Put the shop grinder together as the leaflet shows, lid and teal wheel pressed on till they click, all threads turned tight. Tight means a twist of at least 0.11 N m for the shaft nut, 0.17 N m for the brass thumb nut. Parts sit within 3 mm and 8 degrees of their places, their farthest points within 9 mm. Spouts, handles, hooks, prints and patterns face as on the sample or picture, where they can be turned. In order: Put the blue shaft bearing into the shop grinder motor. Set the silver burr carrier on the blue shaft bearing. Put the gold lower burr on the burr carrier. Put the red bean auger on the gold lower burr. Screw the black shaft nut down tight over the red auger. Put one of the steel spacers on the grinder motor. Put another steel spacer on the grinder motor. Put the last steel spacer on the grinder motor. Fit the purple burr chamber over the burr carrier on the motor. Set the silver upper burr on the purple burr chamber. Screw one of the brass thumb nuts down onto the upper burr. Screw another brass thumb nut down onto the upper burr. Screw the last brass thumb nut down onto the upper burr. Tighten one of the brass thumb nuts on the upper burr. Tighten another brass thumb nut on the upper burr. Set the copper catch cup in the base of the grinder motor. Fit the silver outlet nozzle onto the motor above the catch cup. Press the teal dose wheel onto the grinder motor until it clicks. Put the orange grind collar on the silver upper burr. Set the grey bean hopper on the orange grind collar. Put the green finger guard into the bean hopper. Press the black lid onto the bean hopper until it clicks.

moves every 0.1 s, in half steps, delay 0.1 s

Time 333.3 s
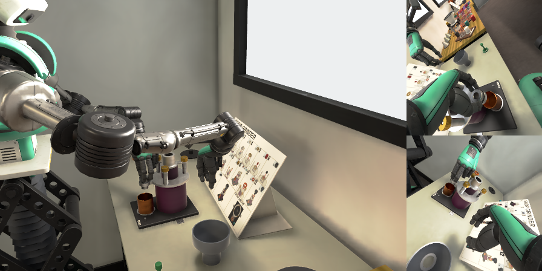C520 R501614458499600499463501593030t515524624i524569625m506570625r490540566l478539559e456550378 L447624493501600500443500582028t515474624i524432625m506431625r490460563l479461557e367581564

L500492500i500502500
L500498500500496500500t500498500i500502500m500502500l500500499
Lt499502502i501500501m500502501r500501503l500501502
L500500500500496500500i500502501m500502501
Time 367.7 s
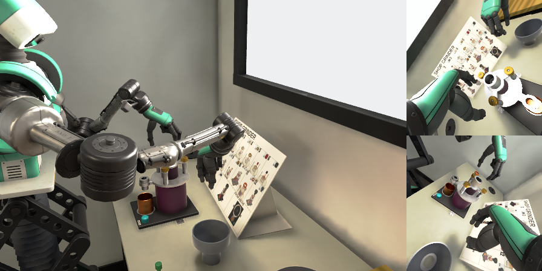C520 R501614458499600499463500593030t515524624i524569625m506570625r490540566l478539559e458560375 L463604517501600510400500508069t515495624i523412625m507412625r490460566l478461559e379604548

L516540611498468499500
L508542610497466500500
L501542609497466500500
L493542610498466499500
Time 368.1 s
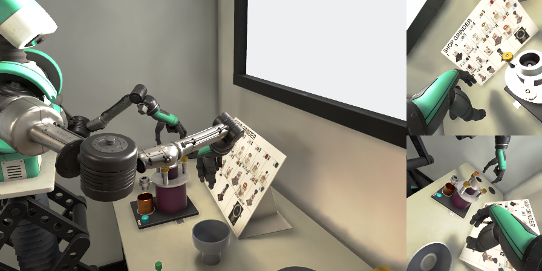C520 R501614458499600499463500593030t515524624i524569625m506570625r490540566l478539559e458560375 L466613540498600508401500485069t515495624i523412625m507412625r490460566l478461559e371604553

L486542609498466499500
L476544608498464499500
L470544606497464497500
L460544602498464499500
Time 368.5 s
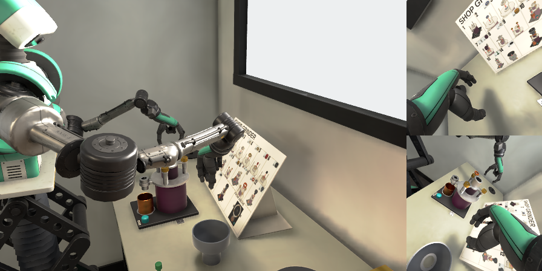C520 R501614458499600499463500593030t515524624i524569625m506570625r490540566l478539559e458560375 L462622562497600506408500461069t515495624i523412625m507412625r490460566l478461559e363604555

L453544597498464499500
L445544595498464499500
L439544590498466499500
L430542585498466499500
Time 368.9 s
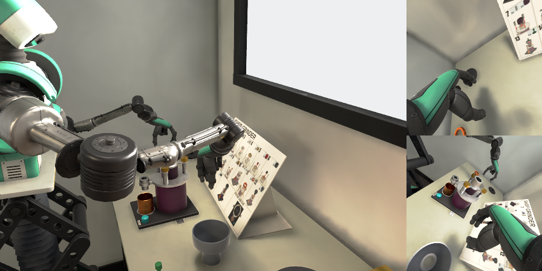C520 R501614458499600499463500593030t515524624i524569625m506570625r490540566l478539559e458560375 L452631582498600503421500439069t515495624i523412625m507412625r490460566l478461559e353604556

L424542582500466497500
L418540577500466497500
L416540570498468499500
L413538565498470499500
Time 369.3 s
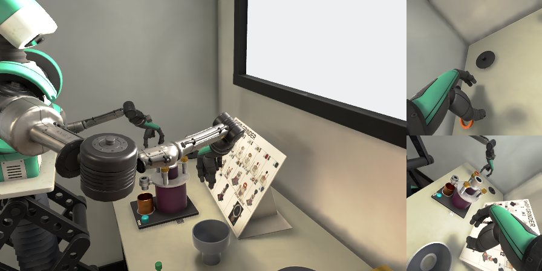C520 R501614458499600499463500593030t515524624i524569625m506570625r490540566l478539559e458560375 L436639598499600501437501422069t515495624i523412625m507412625r490460566l478461559e341604554

L414536558498472499500
L423532547500476500500
L437528536500480500500
L458524524500486500500
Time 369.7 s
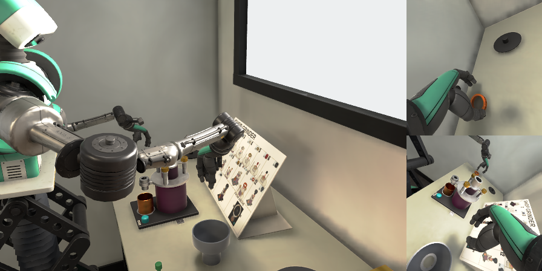C520 R501614458499600499463500593030t515524624i524569625m506570625r490540566l478539559e458560375 L419646609500600500452500412069t515495624i523412625m507412625r490460566l478461559e332603550

L474520515500492500500
L488512508
hold
hold
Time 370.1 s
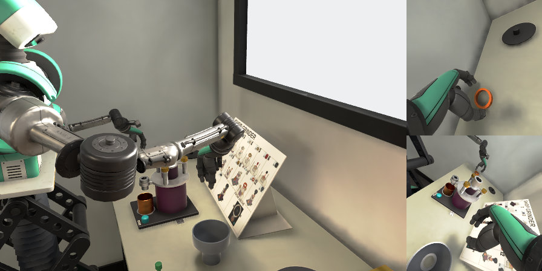C520 R501614458499600499463501593030t515524624i524569625m506570625r490540566l478539559e458560375 L415650612500600500457500410069t515495624i523412625m507412625r490460566l478461559e329604548

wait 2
L498510499
L498522499
L498534499
L500536500
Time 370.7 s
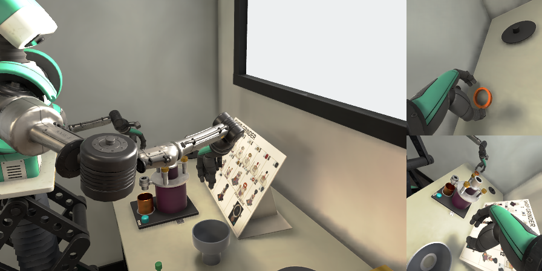C520 R501614458499600499463501593030t515524624i524569625m506570625r490540566l478539559e458560375 L414652612500600500457500410069t515495624i523412625m507412625r490460566l478461559e329604547

L500532500
L501522498
hold
L500502500
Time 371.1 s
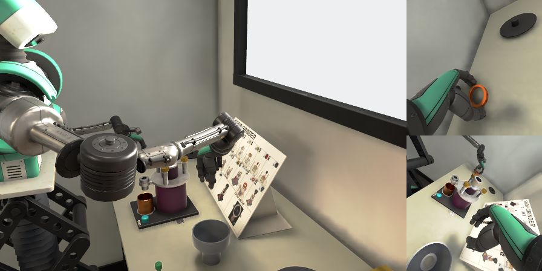C520 R501614458499600499463501593030t515524624i524569625m506570625r490540566l478539559e458560375 L414659612500600500457500410069t515495624i523412625m507412625r490460566l478461559e330605546

hold
Lt500493500i500506500m500505500
hold
Li500506500m500505500
Lt500495500i500505500m500505500
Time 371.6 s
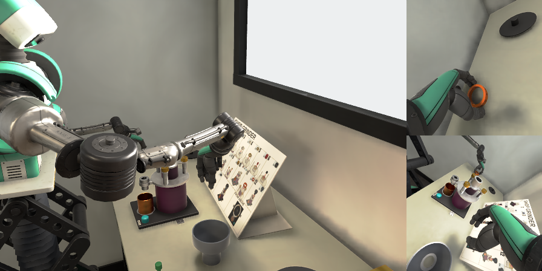C520 R501614458499600499463501593030t515524624i524569625m506570625r490540566l478539559e458560375 L414659612500600500457500410060t515491624i523416625m507415625r490460566l478461559e331605546

Lt500496500i500505500m500505500
Lt500496500i500505500m500505500
Lt500499500i500501500m500501500
Lt500494500i500502500m500502499r500500499l501500499
Lt501489499i500503500m500503499r500500497l501500497
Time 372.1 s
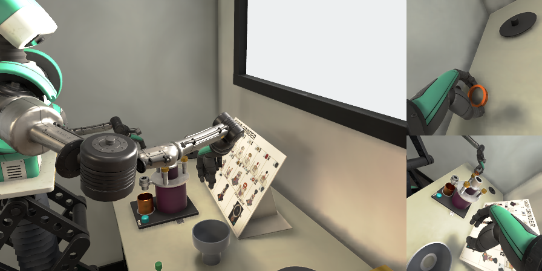C520 R501614458499600499463501593030t515524624i524569625m506570625r490540566l478539559e458560375 L414659612500600500457500410054t515489624i524420625m507420625r490460566l478461559e331605546

Lt501487499i500505500m500505499
Lr500500497
Lt501488499i499507499m500507499r500500497l501500498
Ll501500498
Lr500500497l500500498
Lr500500497l500500498
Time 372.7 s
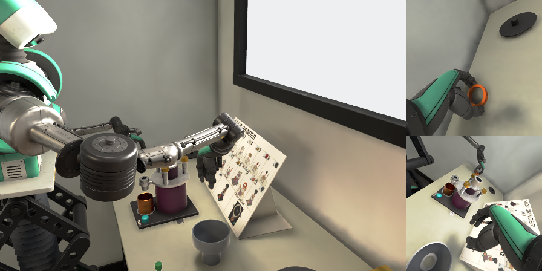C520 R501614458499600499463501593030t515524624i524569625m506570625r490540566l478539559e458560375 L414659612500600500457500410052t515487624i524420625m507420625r490460561l479460555e331605546

L500490497
L504474493500502500500r500499497l500499498
L511458478500508500500
L520452459500514500500
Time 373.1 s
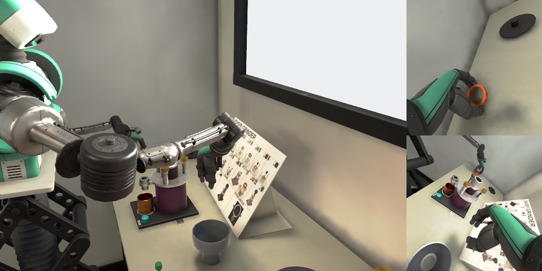C520 R501614458499600499463501593030t515524624i524569625m506570625r490540566l478539559e458560375 L415657611500600500457500410052t515487624i524420625m507420625r490460558l479460553e330605546

L529450435500522500500r499499499l500499499e484490507
L538450419500528500500
L543452410500532500500
L545450407500534500500m500506499r500498499l500499499
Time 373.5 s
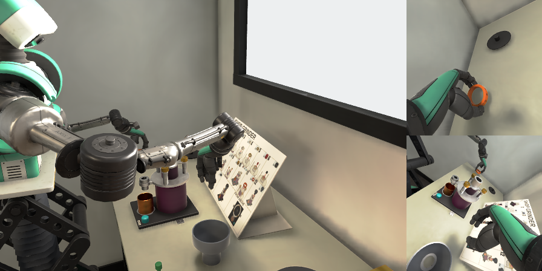C520 R501614458499600499463501593030t515524624i524569625m506570625r490540566l478539559e458560375 L420647600500600501444501417052t515487624i524420625m507420625r490459557l478459552e327603547

L545450407500534500500
L544450406499534502500
L544450406497534500500
L544450409498534499500
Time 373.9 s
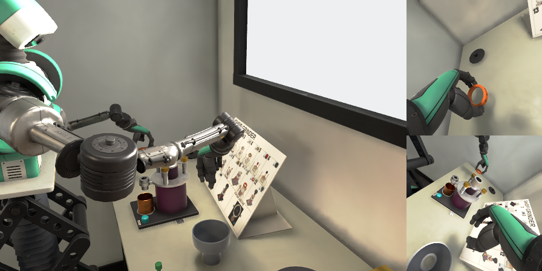C520 R501614458499600499463501593030t515524624i524569625m506570625r490540566l478539559e458560375 L430637581500600501426501432052t515487624i524420625m507420625r490457556l478458551e328603548

L544450409498532499500
L545450407498532499500
L545450407500534500500
L544450409500534500500
